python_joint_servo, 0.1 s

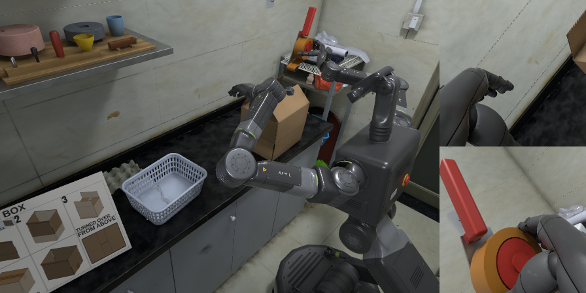R joints 118 68 -94 108 1 -70 156, 629 -422 458, 100 7 0, 6 -93 36, 96, tips 15 -11 123, 20 106 123, 3 106 126, -13 103 122, -28 100 105. L joints 122 51 -75 118 68 -76 47, 522 154 376, 42 0 -91, -85 34 -40, 96, tips 15 12 123, 21 -101 126, 4 -106 126, -13 -107 122, -27 -102 103. Torso joints 183. Base. Camera -160 933 934, 58 -56 -60, -69 -73 2
right.servo_j([2.056, 1.194, -1.637, 1.890, 0.023, -1.228, 2.723])
right.gripper.move(0.096)
right.move_thumb(0.015, -0.011, 0.123)
right.move_index(0.020, 0.106, 0.123)
right.move_middle(0.003, 0.106, 0.126)
right.move_ring(-0.013, 0.103, 0.122)
right.move_little(-0.028, 0.100, 0.105)
left.servo_j([2.130, 0.898, -1.313, 2.052, 1.184, -1.331, 0.823])
left.gripper.move(0.096)
left.move_thumb(0.015, 0.012, 0.123)
left.move_index(0.021, -0.101, 0.126)
left.move_middle(0.004, -0.106, 0.126)
left.move_ring(-0.013, -0.107, 0.122)
left.move_little(-0.027, -0.102, 0.103)
torso.move(0.183)
base.move(0.000, 0.000, 0.000)

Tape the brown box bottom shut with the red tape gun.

right.servo_j([2.040, 1.239, -1.628, 1.898, 0.029, -1.200, 2.750])
right.gripper.move(0.086)
right.move_thumb(0.013, 0.024, 0.125)
right.move_index(0.017, 0.084, 0.127)
right.move_middle(0.006, 0.084, 0.127)
right.move_ring(-0.010, 0.093, 0.124)
right.move_little(-0.027, 0.100, 0.104)
left.servo_j([2.168, 0.697, -1.347, 1.834, 1.288, -1.391, 0.809])
left.move_index(0.021, -0.105, 0.124)
left.move_middle(0.004, -0.105, 0.125)
left.move_ring(-0.012, -0.107, 0.121)
left.move_little(-0.028, -0.104, 0.102)
torso.move(0.182)
